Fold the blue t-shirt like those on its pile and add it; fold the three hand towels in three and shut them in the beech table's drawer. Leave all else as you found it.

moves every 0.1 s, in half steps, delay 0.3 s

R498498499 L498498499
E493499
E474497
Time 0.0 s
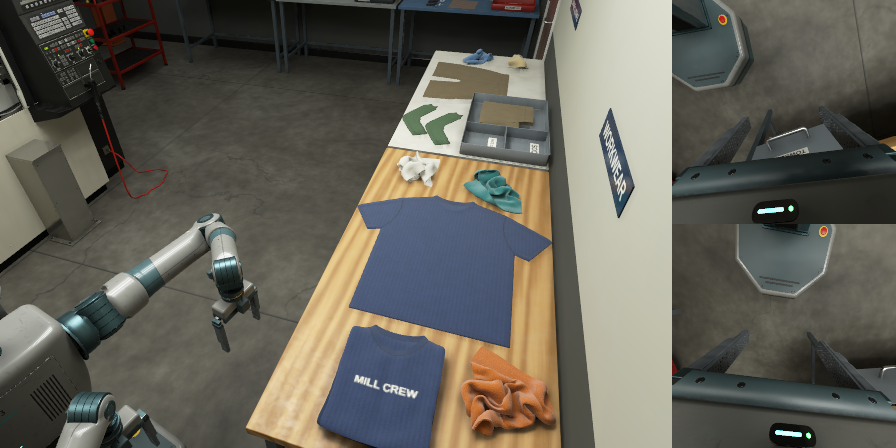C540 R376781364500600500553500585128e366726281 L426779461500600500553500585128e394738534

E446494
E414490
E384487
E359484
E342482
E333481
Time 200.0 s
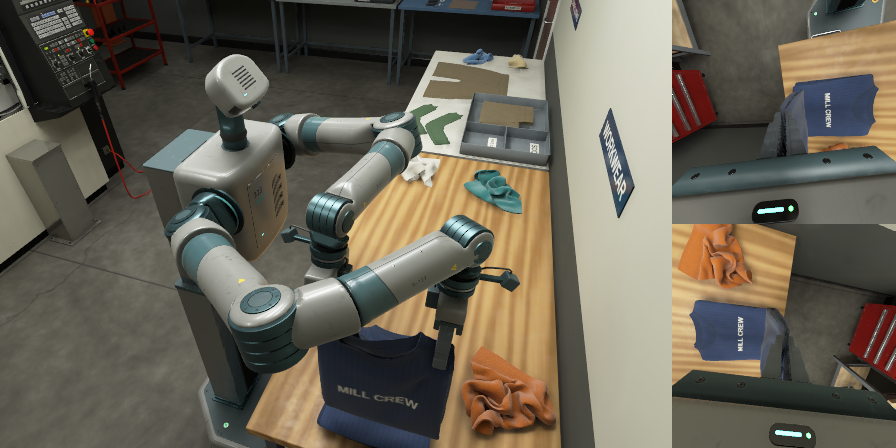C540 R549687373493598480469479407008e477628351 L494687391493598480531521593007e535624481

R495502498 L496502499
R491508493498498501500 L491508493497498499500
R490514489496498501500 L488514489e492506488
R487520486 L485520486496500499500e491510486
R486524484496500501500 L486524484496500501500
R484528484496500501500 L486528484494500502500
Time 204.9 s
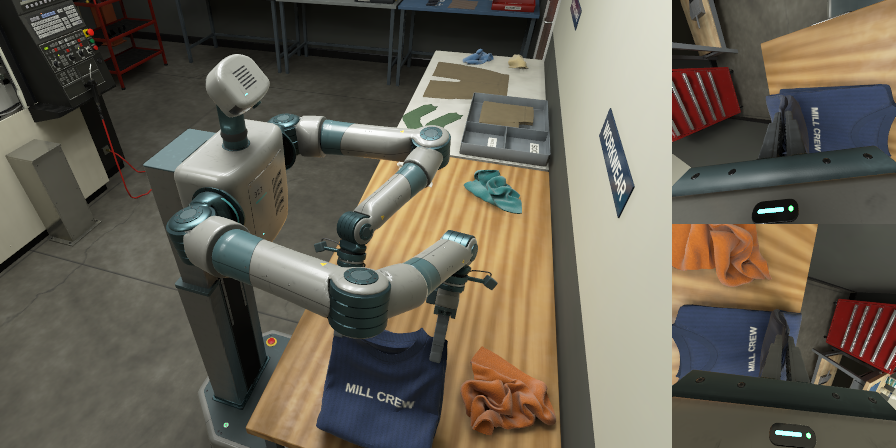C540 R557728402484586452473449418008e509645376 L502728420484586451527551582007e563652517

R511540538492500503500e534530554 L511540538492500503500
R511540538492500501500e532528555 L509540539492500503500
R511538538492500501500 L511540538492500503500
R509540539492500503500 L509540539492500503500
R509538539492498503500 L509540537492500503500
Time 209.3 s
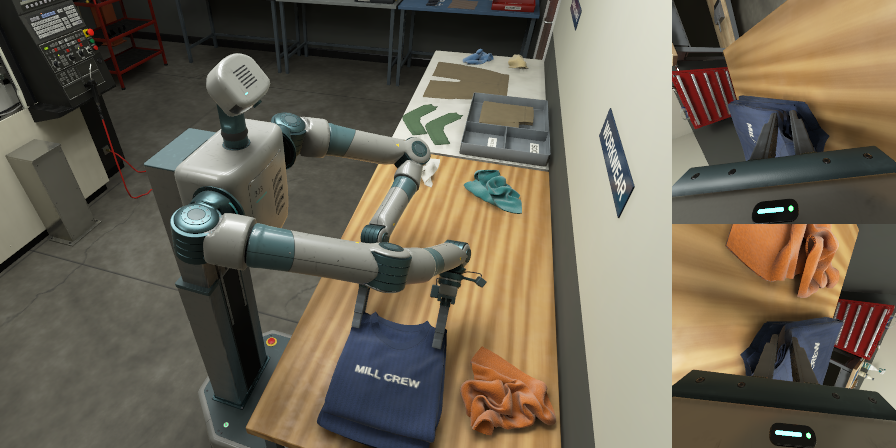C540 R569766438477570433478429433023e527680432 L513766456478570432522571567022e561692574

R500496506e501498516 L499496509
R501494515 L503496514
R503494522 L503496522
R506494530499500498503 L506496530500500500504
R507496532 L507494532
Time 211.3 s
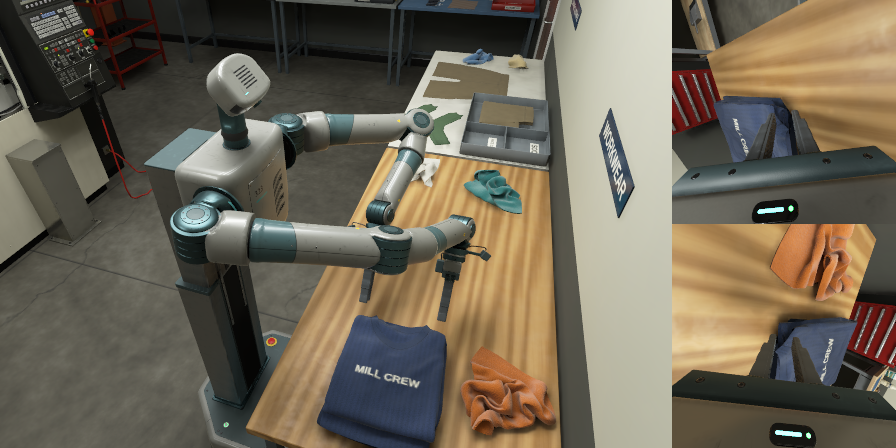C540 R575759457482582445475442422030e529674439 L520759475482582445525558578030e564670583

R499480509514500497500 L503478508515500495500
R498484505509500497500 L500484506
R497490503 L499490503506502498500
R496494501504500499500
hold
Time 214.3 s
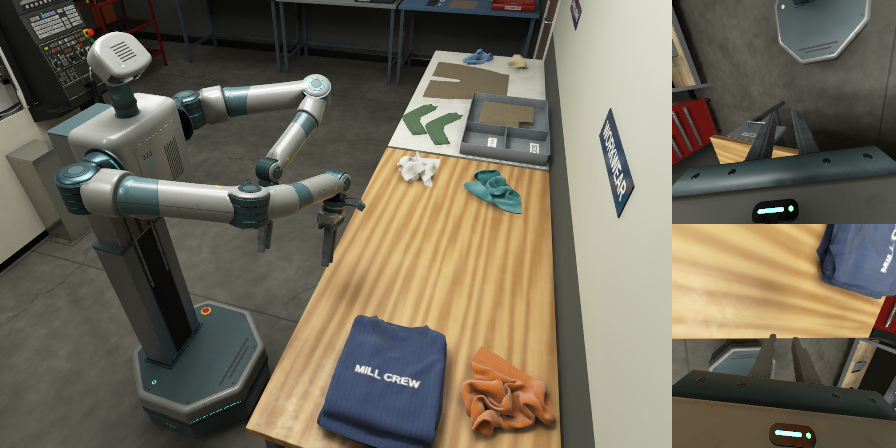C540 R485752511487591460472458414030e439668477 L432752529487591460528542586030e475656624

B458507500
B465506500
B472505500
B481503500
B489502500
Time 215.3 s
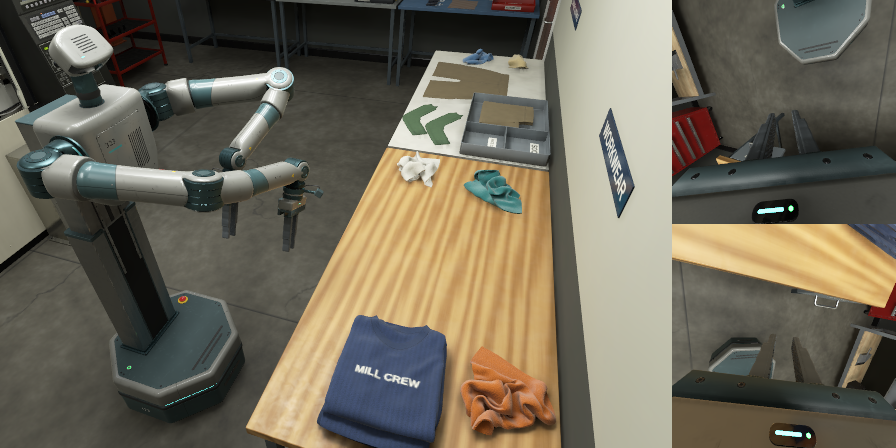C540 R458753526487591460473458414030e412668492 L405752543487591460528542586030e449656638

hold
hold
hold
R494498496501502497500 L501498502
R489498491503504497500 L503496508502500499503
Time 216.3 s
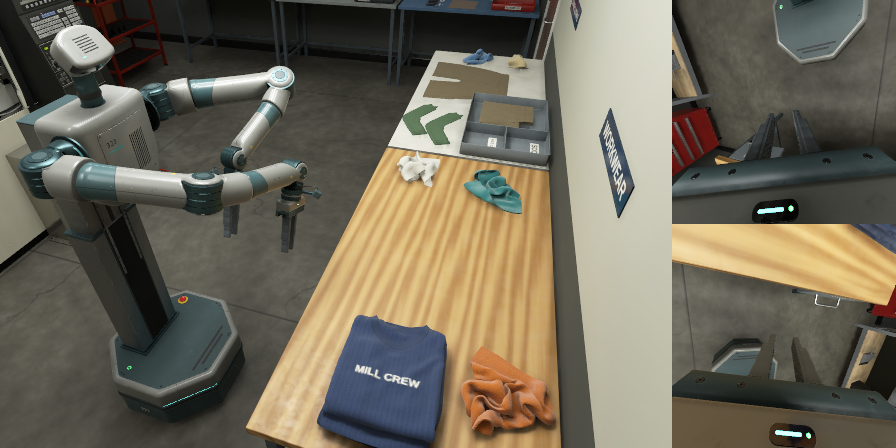C540 R457753524488592462469460414031e412667489 L406752545488591461529541587035e448654639

R455510454514526480500 L532486550514506491504e488480538
R455512454514526480500 L533486552514506491500
R457514455514526478503 L533486552514506491503
R459516455512526479500 L531486555516506490500
R461518454512526479500e459510417 L529486554516506490503e488480527
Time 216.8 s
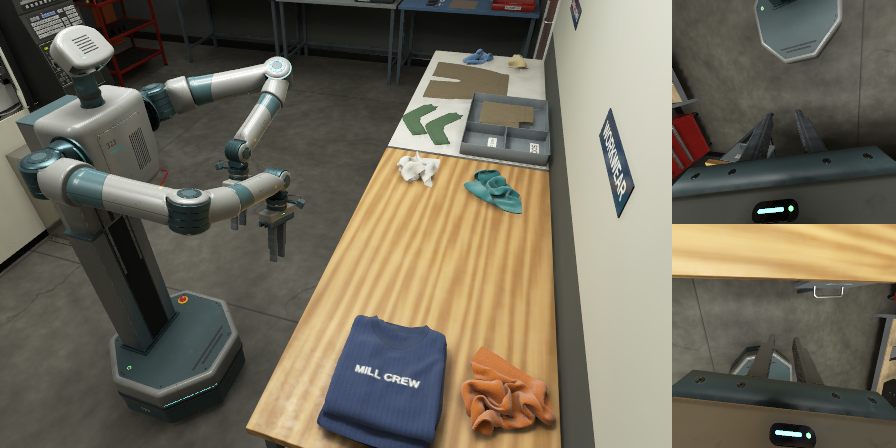C540 R448755515497596472449474418033e406667465 L414749555492595470535531588042e446647646

R463520453512526479500e456510420 L529486554516506490500e487486530
R465520453514526478500 L529488554514506491503e486496532
R467522454514526478500 L529488554513506489500e486492532
R469522453514526480503 L527488554513504489503e485490530
R472524455514526480500 L524488557516504490500e486498532
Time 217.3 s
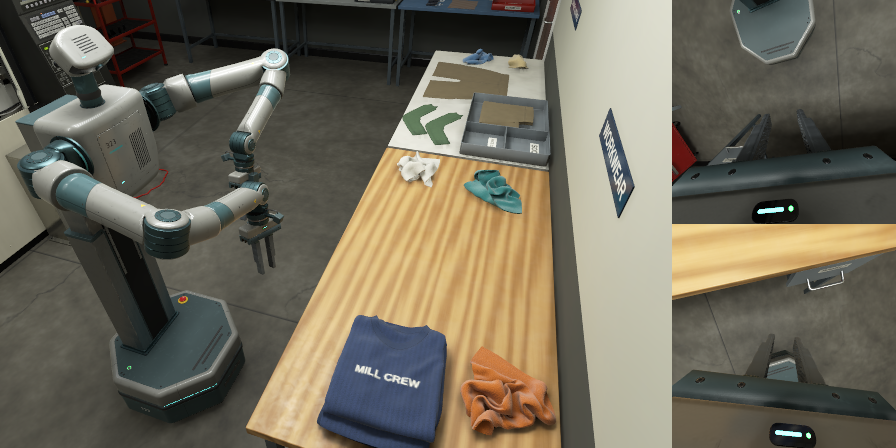C540 R441759507507598479433489427036e399669450 L420747566497598479540520589051e444644652

R475524451512526479500 L524490557516504490503e485512537
R478524453512526479500 L524490557516506490500
R480524454512524479500 L524492557514506491503
R482524453513524477500 L522492558514506491500
R484524453513524477500 L519492557512508492500e481504536
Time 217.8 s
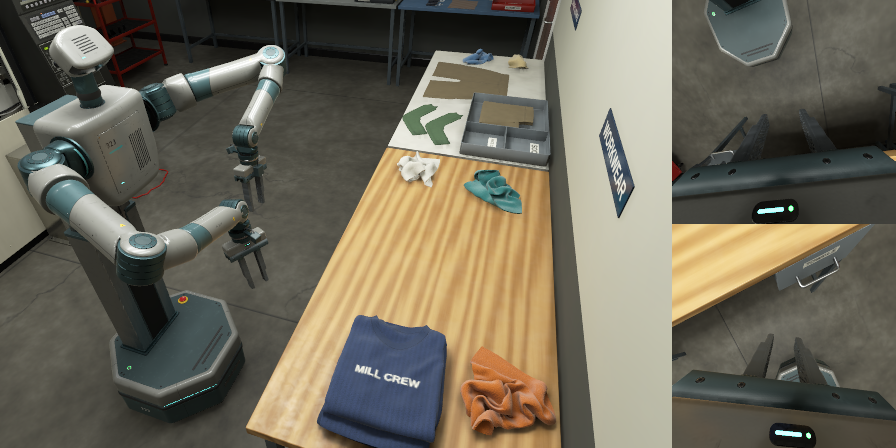C540 R436764497519597486420507441039e388673434 L426745578503599489544509589057e440643660

R486528452511524475500 L517494557509508495500e474520547
R490528453510522473503 L515494556506510498500
R492532452507522472500 L514496559504510501500
R492532452509522471500 L515494556503512501500
R492536452509522471500 L513494557503512503500
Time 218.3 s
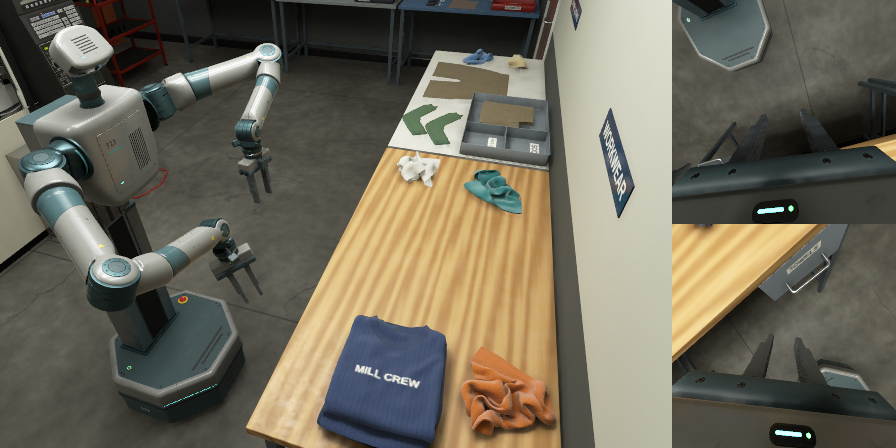C540 R433770486534593491413528459040e372682420 L431743591508600497550499587060e434645672

R494538451509520471500 L511494557501512504500e455514560
R496542451507520472500 L511494557503512503500e455528560
R496544451507520472500 L512494559503512501500e454526556
R498546450507522472500 L510496560503512501500
R498548452509522470503 L510496560501512502500
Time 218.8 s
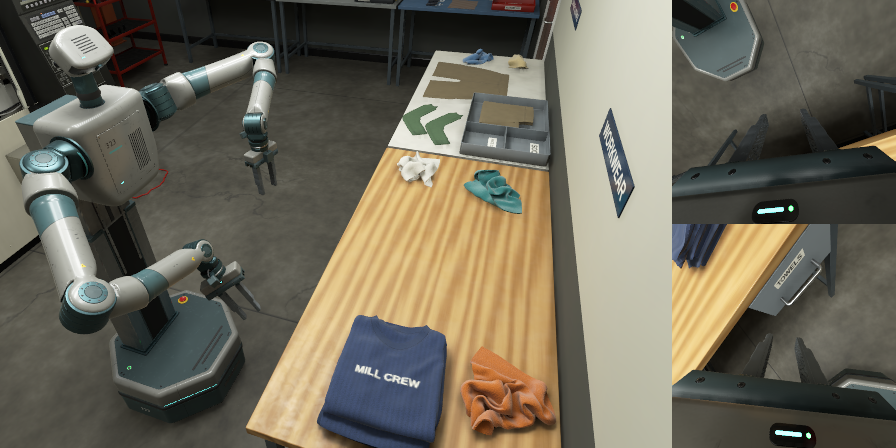C540 R432778476551585490416547475042e357692413 L434742603505600497557499582060e424648685

R500550451509522470500 L507496559501512502500
R500552451509520470500 L507494559503510501500
R504554450509520471500 L505494559503510503500
R504556450509520471500 L505496559503512503500
R506558449507522472500e459556516 L505496559503512503500
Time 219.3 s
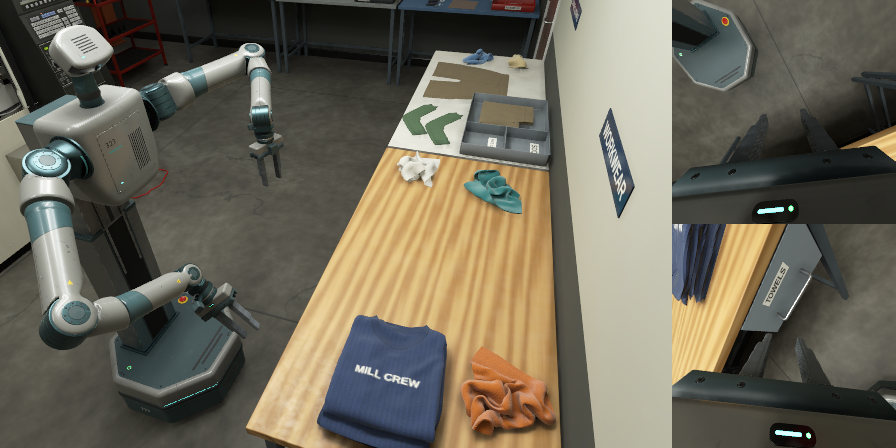C540 R432788466566574485425565491045e343704411 L436742615503600498564500576060e413652696

R506558449507522470500e463558523 L504496562503512501500
R509558452507522470500 L502496561503512501500
R510558454507520472500 L501498559503510501500
R509552459509518476500 L499498553503510501500
R509544465506514481500 L500498544501508502500
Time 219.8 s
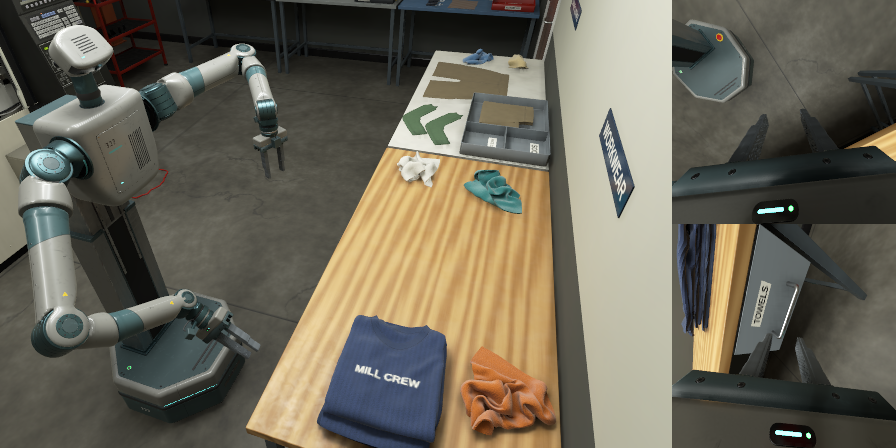C540 R434800456576562479437578505045e335714414 L438741627502600499570500571060e405654703

R506532475506510485500 L500498532501506502500
R505520484502506489500 L498498520
R501510491 L499498511502502499500
hold
R499500498500502500500
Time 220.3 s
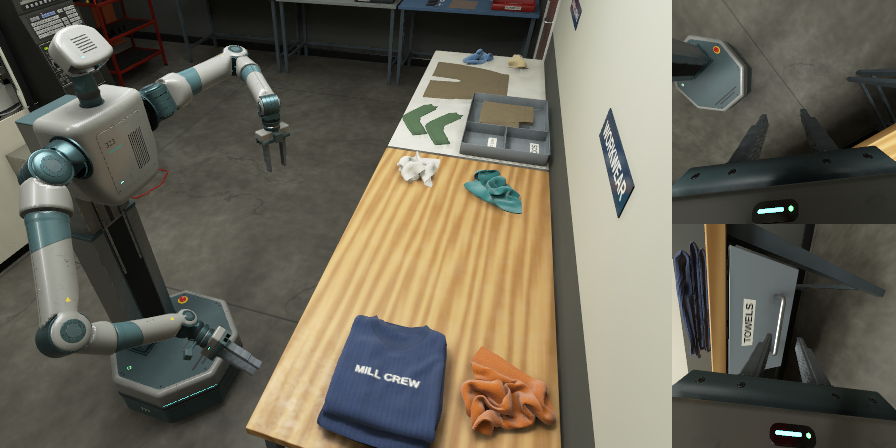C540 R436810449582551474451586515045e330724420 L438741637500600499575501567060e396657709

hold
hold
hold
hold
R501498497
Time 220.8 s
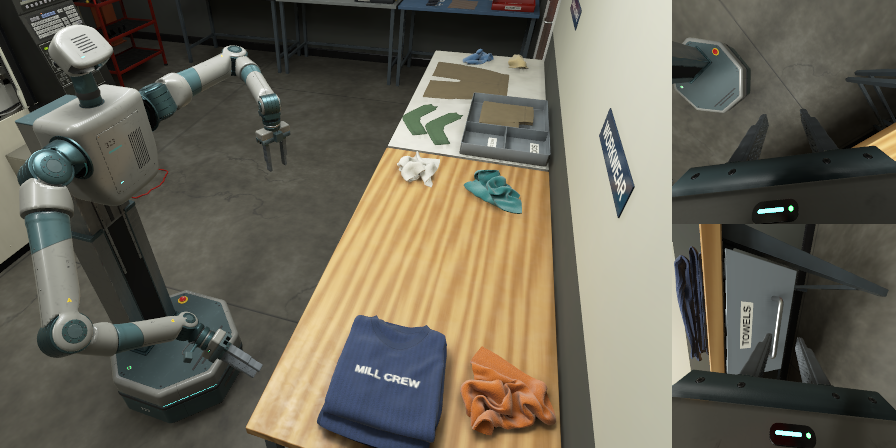C540 R436811448582550472452586516045e330726421 L438741638500600500575500566060e395657709

R507498496500500500497
R516500492
R526504491500500500497 L497498499
R532508489
R536508488500500500497
R535510486e529502511
R535510486e530502513
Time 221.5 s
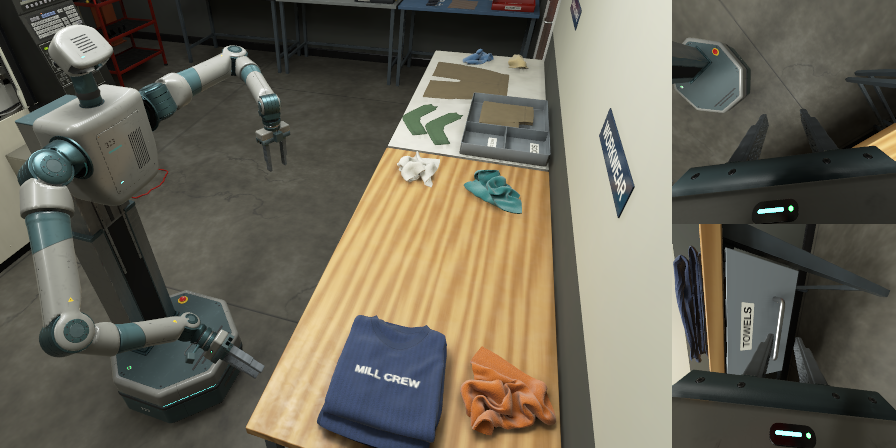C540 R438811447582550472452586516039e331726421 L438741638500600500575500566060e395657709

R533514486e530504515
R533514486e527506518
R532514487e525508519
R528514490e523508518
R523512492e520508514
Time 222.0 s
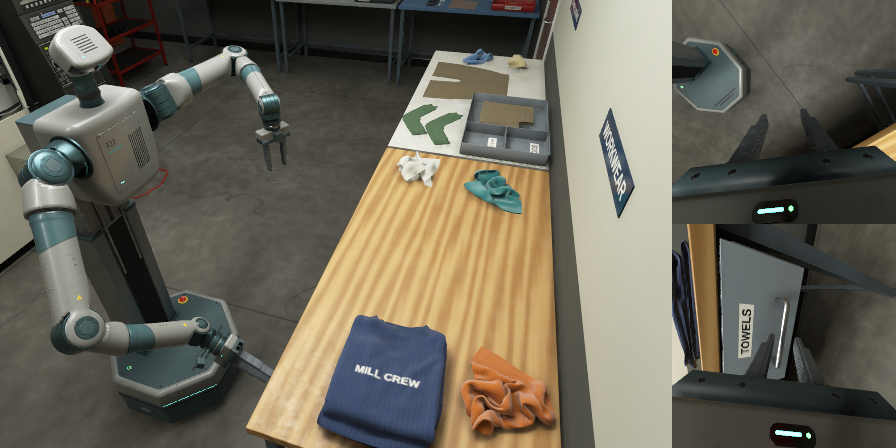C540 R446814444582550472452587516036e337727424 L438741638500600500575500566060e395657709

R514508493e514506510
R508504497e509504508
Re506502504
hold
R497498499499500498484
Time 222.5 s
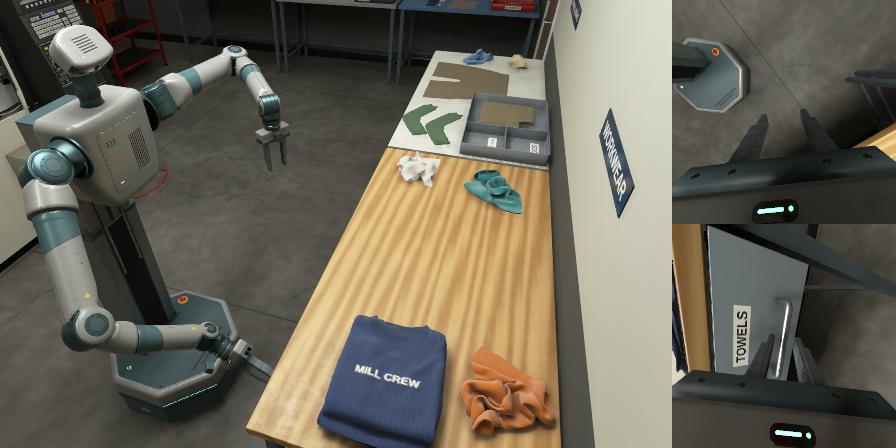C540 R452817442582550472452586516036e341728427 L438741638500600500575500566060e395658709

hold
hold
hold
hold
R497500499500500500480
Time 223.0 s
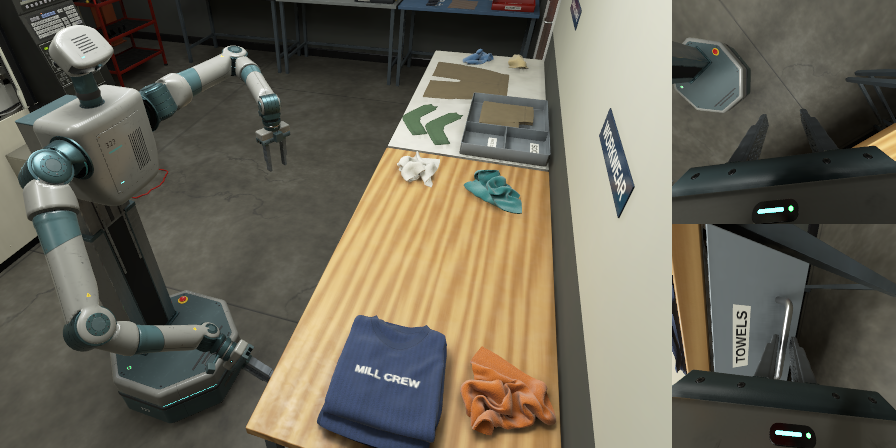C540 R453817442582550472453587516020e341729428 L438741638500600500575500566060e395658709

hold
L497498499
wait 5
R494502500
R492502501
R484502503
R475502507
R463502510
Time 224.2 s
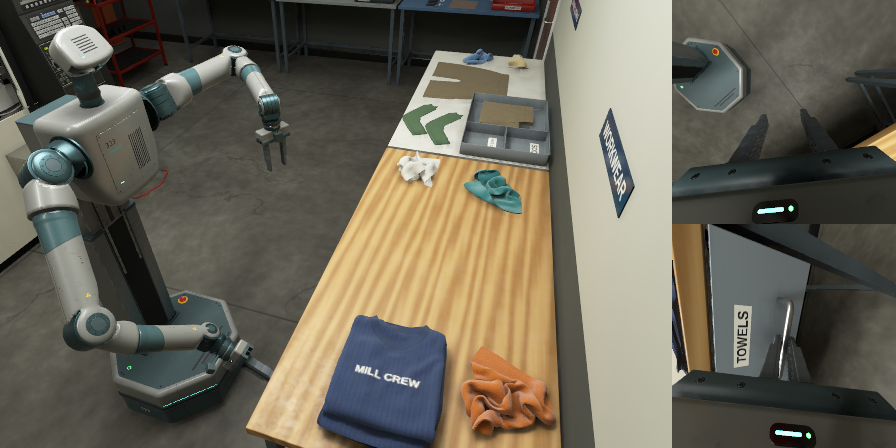C540 R453816442582549472453587515012e341729427 L438741638500600500575500566060e395658709

R456502513
R450502515
R448502516
R446502516
R446502516
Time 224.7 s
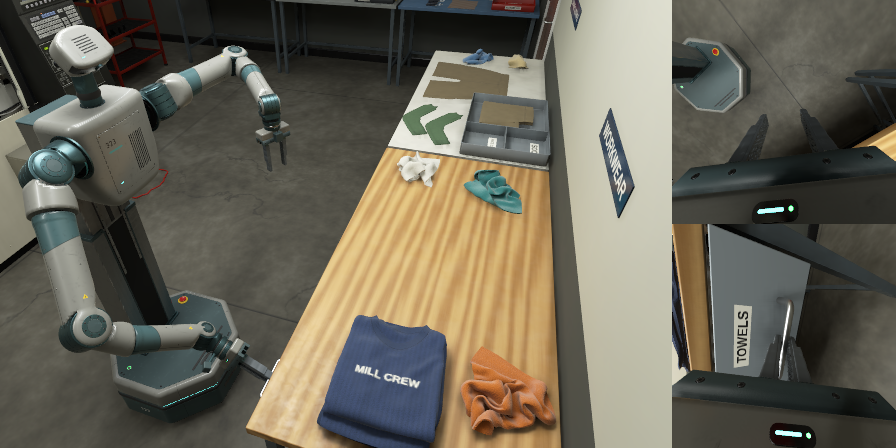C540 R448816444582549472453587515012e337729426 L438741638500600500575500566060e395658709

R446502516
R444502517
R444502517
R444502517
R446502516
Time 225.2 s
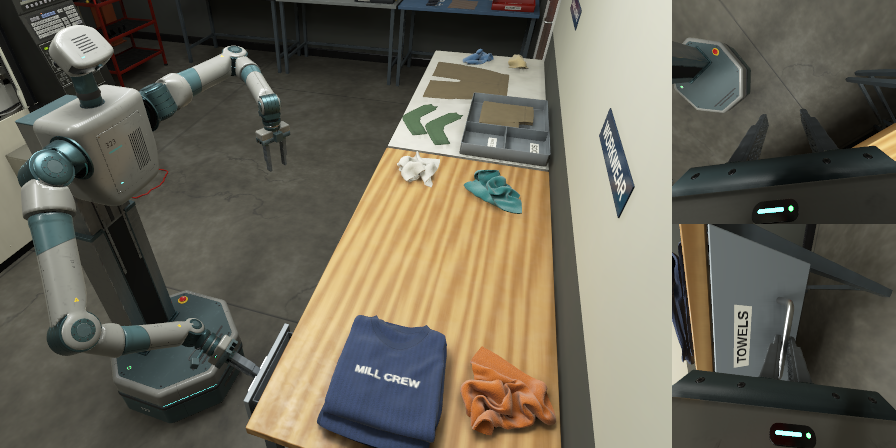C540 R439816447582549472453587515012e331730425 L438741638500600500575500566060e395658709

R446502516
R446502516
R444502517
R444502517
R444502517
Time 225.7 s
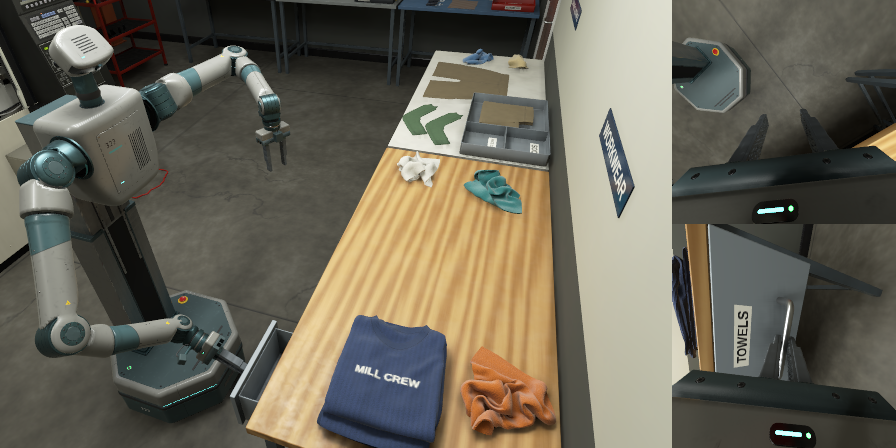C540 R429816450582549472453587515012e325730423 L438741638500600500575500566060e395658709

R444502517
R444502517
R446502516
R446502516
R450502515
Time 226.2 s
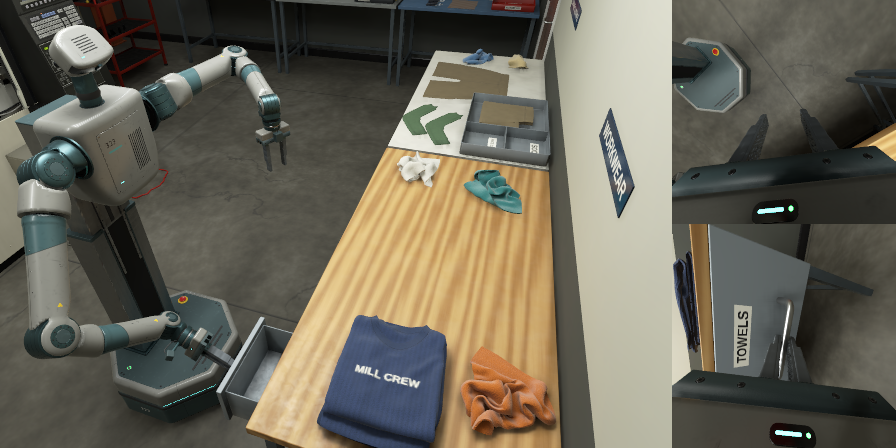C540 R417816454582549472453587515012e317731422 L438741638500600500575500566060e395658709

R456502513
R463502510
R473502507
hold
R488502502
